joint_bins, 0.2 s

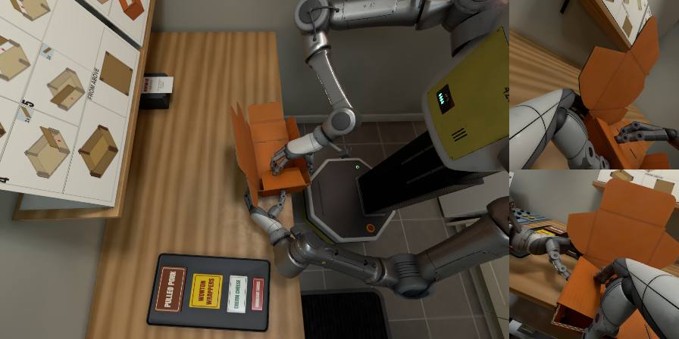R joints 65 34 -98 127 12 -82 130, 491 49 73, 5 33 -94, 100 -5 3, 104, tips 9 -11 133, 25 112 135, 7 114 133, -12 111 132. L joints 14 25 -10 102 83 -62 30, 580 109 68, -29 -90 -32, -96 27 12, 82, tips 11 -2 134, 24 -101 135, 7 -99 135, -12 -100 131. Torso joints 787. Base. Camera 654 308 814, -4 -34 -94, -100 5 3

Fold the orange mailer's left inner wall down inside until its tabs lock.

128 126 128 124 129 130 127 225 128 129 128 128 128 128 129 127 128 128 128 128 127 129 128 130 128 128 129 198 128 128 128 129 129 128 128 128 128 128 128 128 128 128 128 128
